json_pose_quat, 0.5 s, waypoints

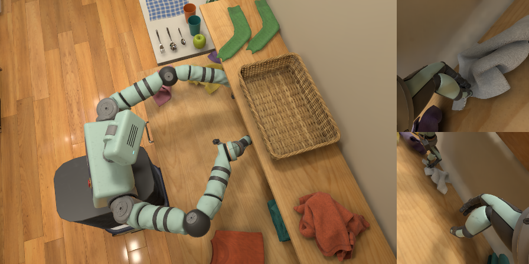R 674 -86 932, 13 5 -99, 92 37 14, 40, tips 13 13 104, 17 66 105, 4 66 105. L 820 222 816, 7 0 -100, -100 3 -7, 0, tips 12 -26 105, 18 -40 105, 4 -39 105. Base. Camera 399 -444 2130, 8 37 -93, 96 -28 -4
{"right": {"position": [0.674, -0.086, 0.932], "rotation": [0.041, 0.560, 0.826, 0.057], "gripper": 0.040, "thumb": [0.013, 0.013, 0.104], "index": [0.017, 0.066, 0.105], "middle": [0.004, 0.066, 0.105]}, "left": {"position": [0.820, 0.222, 0.816], "rotation": [0.023, -0.697, 0.717, -0.023], "gripper": 0.000, "thumb": [0.012, -0.026, 0.105], "index": [0.018, -0.040, 0.105], "middle": [0.004, -0.039, 0.105]}, "base": [0.000, 0.000, 0.000]}

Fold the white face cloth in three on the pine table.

{"right": {"position": [0.676, -0.086, 0.931]}, "left": {"position": [0.815, 0.221, 0.827], "rotation": [0.030, -0.695, 0.718, -0.032], "thumb": [0.015, -0.055, 0.093], "index": [0.015, -0.023, 0.096], "middle": [0.004, -0.030, 0.100]}}
